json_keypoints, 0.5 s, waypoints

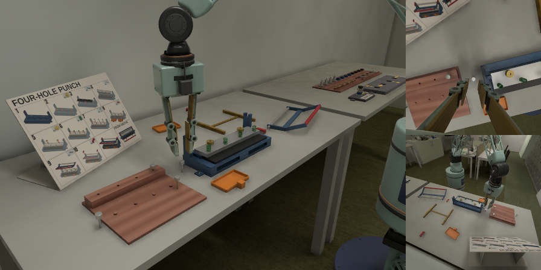R 646 -539 95, -2 1 -100, -93 37 2, 31. Base. Camera 1210 102 486, -66 -65 -39, -70 71 0
{"arm": {"points": [647.9, -540.3, 214.6, 669.4, -548.7, 94.2, 622.6, -529.9, 95.1]}, "base": [0.0, 0.0, 0.000]}

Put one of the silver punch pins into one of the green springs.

{"arm": {"points": [645.5, -541.1, 177.1, 668.5, -551.4, 57.0, 622.4, -530.8, 57.1]}, "base": [-0.1, -0.1, 0.000]}
